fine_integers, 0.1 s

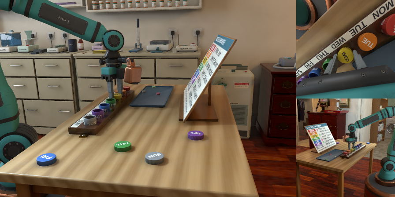R 461 59 808, 0 0 -100, 64 76 0, 45. Camera 489 -1068 1091, 9 96 -26, 99 -10 -3
46080,5905,80751,-10783,-29499,-9,4529

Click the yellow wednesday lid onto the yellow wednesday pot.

46027,5921,80648,-10793,-29514,4,6029
